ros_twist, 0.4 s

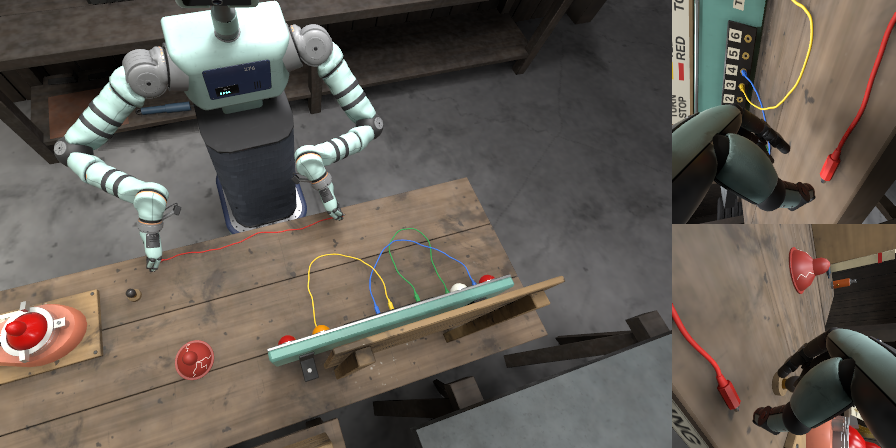R 485 -382 50, 4 -49 -87, 100 3 3, 23, tips 13 14 105, 13 64 105, 6 37 63. L 486 199 52, 7 50 -87, -100 7 -4, 24, tips 13 -14 105, 13 -64 105, 5 -37 62. Base. Camera 971 -60 1128, -37 20 -91, 32 94 8

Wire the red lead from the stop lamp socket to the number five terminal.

right_twist: {linear: {x: -0.002, y: -0.007, z: -0.040}, angular: {x: -0.01, y: 0.00, z: -0.10}}
right_gripper: {position: 0.024}
right_thumb: {thumb_x: 0.000, thumb_y: 0.000, thumb_z: 0.000}
right_index: {index_x: 0.000, index_y: 0.000, index_z: 0.000}
right_middle: {middle_x: 0.000, middle_y: 0.000, middle_z: 0.000}
left_twist: {linear: {x: -0.002, y: -0.004, z: -0.037}, angular: {x: 0.00, y: 0.01, z: 0.09}}
left_gripper: {position: 0.024}
left_thumb: {thumb_x: 0.000, thumb_y: 0.000, thumb_z: 0.000}
left_index: {index_x: 0.000, index_y: 0.000, index_z: 0.000}
left_middle: {middle_x: 0.000, middle_y: 0.000, middle_z: 0.000}
cmd_vel: {linear: {x: 0.000, y: 0.000}, angular: {z: 0.000}}
